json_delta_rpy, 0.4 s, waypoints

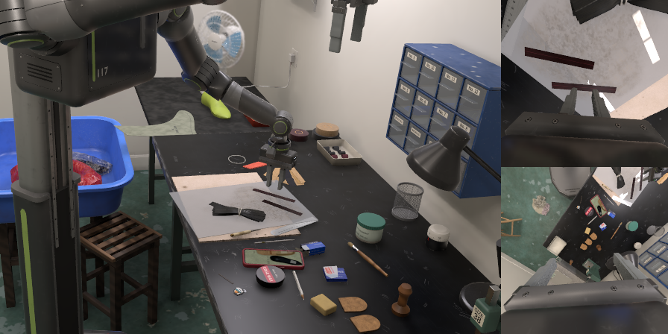R 601 121 657, 0 0 -100, 0 100 0, 110. L 293 572 51, 0 0 -100, -100 -5 0, 28. Camera 967 -1003 928, -39 81 -43, 88 47 9

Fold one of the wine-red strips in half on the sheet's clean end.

{"right": {"position": {"x": 0.0, "y": 0.1, "z": 0.0}}, "left": {"position": {"x": 0.1, "y": -0.4, "z": -29.0}, "rotation": {"roll": 0.1, "pitch": 0.0, "yaw": 0.0}}}
